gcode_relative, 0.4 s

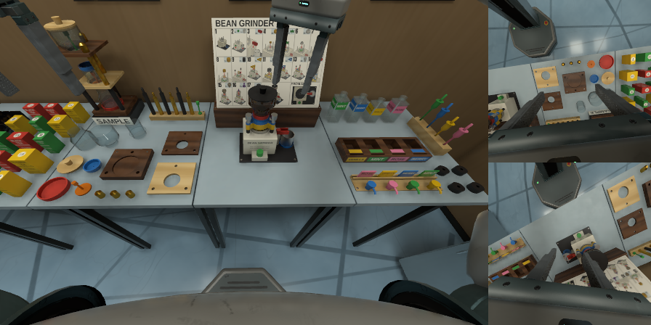R 551 -120 320, 1 1 -100, 58 82 1, 67. L 478 407 352, 0 0 -100, 0 100 0, 128. Base. Camera 130 0 544, 61 -1 -79, -1 -100 0

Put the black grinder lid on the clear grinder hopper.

T1 G91 G1 X-28.2 Y-14.5 Z0.1 A-0.4 B0.0 C0.0 S90.4
